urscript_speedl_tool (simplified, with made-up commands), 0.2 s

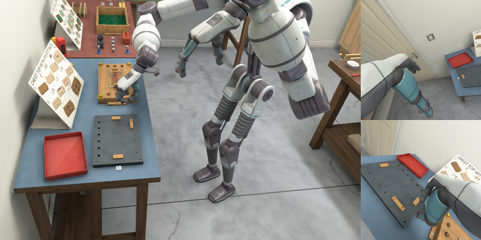R -168 986 1292, 0 100 -1, -86 -1 -52, 0, tips 24 46 133, 27 68 136, 9 55 79. L 112 491 859, 0 100 0, 86 0 51, 119, tips 21 14 152, 30 -130 154, 6 -130 154. Base. Camera 1906, 6 64 77, 99 -10 0

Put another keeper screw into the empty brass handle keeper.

right: speedl(in_tool([-0.189, -0.051, -0.004, 0.00, 0.00, 0.00]), a=5)
right: rq_move(254)
right: set_thumb([0.000, 0.000, 0.000])
right: set_index([0.000, 0.000, 0.000])
right: set_middle([0.000, 0.000, 0.000])
left: speedl(in_tool([0.000, 0.000, 0.000, 0.00, 0.00, 0.00]), a=5)
left: rq_move(0)
left: set_thumb([0.000, 0.000, 0.000])
left: set_index([0.000, 0.000, 0.000])
left: set_middle([0.000, 0.000, 0.000])
set_base([0.000, 0.000, 0.00])
